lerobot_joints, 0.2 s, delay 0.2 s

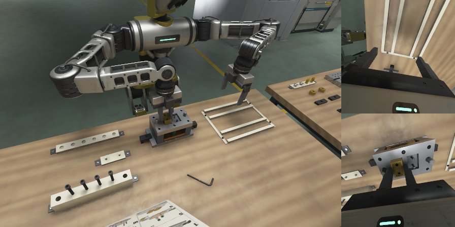R joints 86 41 -82 121 -93 92 81, 370 -110 120, 6 6 -100, 2 100 6, 30. L joints 104 54 -96 118 100 -91 -28, 380 200 156, 0 0 -100, 100 -3 0, 106. Torso joints 409. Base. Camera 813 -338 627, -62 35 -70, 42 90 8
{"right_j1.pos": 85.9, "right_j2.pos": 40.7, "right_j3.pos": -82.2, "right_j4.pos": 120.7, "right_j5.pos": -92.6, "right_j6.pos": 92.0, "right_j7.pos": 80.9, "right_grip.pos": 27, "left_j1.pos": 104.3, "left_j2.pos": 53.7, "left_j3.pos": -96.2, "left_j4.pos": 118.3, "left_j5.pos": 99.7, "left_j6.pos": -90.8, "left_j7.pos": -27.6, "left_grip.pos": 96, "t1.pos": 409.3, "forward.pos": 0.0, "left.pos": 0.0, "turn_left.pos": 0.0}

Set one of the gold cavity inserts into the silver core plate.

{"right_j1.pos": 86.5, "right_j2.pos": 37.4, "right_j3.pos": -83.4, "right_j4.pos": 117.1, "right_j5.pos": -91.0, "right_j6.pos": 95.0, "right_j7.pos": 80.7, "right_grip.pos": 18, "left_j1.pos": 104.3, "left_j2.pos": 53.7, "left_j3.pos": -96.2, "left_j4.pos": 118.3, "left_j5.pos": 99.7, "left_j6.pos": -90.8, "left_j7.pos": -27.6, "left_grip.pos": 96, "t1.pos": 409.3, "forward.pos": -0.1, "left.pos": 0.0, "turn_left.pos": 0.0}
